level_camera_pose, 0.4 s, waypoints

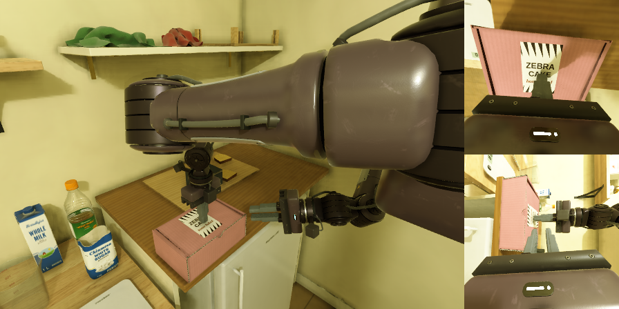R 63 424 546, -96 21 19, -20 -98 4, 16. L -85 476 590, 0 100 0, 66 0 75, 0. Base. Camera 1472, 0 41 91, 100 0 0
R516606386404521519480402504016 L479619398500600500566500575000 B500500500

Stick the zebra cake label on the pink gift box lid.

L486619391500600500566500575000
